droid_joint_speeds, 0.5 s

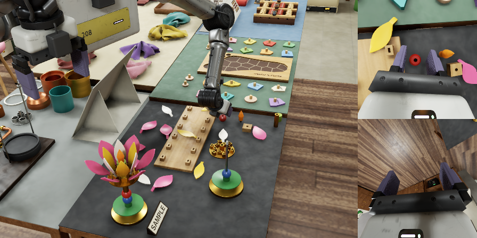R joints 111 64 -86 101 104 -111 39, 470 -389 650, 0 0 -100, 0 100 0, 94. L joints 19 58 -87 99 21 -89 -11, 201 466 49, -12 69 -72, 99 17 0, 46. Torso joints 552. Base. Camera 1073 -701 975, -58 60 -55, 74 68 -5

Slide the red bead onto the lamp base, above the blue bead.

[0.00, 0.00, 0.00, 0.00, 0.00, 0.00, 0.00, 0.00, -0.02, -0.08, 0.00, -0.16, -0.01, 0.08, -0.02, 0.51, -0.001, 0.000, 0.000, 0.000]
